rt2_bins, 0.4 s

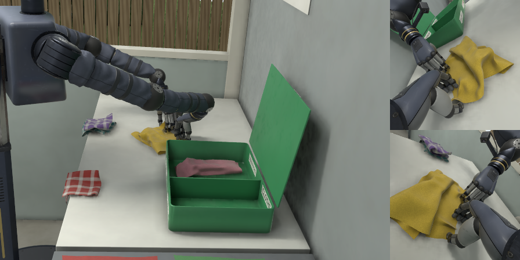R 618 -28 15, 0 0 -100, -13 99 0, 38, tips 15 20 124, 21 74 125, 4 73 125, -12 74 122, -27 75 109. L 603 115 15, 0 0 -100, -6 100 0, 38, tips 15 -20 124, 21 -73 126, 4 -73 125, -13 -74 121, -27 -76 109. Base. Camera -294 -1586 832, 49 78 -39, 86 -50 8

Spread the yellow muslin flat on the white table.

0 128 128 128 128 128 128 185 128 131 128 128 124 128 128 123 128 128 122 128 128 122 128 128 128 128 128 128 128 184 128 125 128 128 132 128 128 133 128 128 134 128 128 134 128 128 128 128
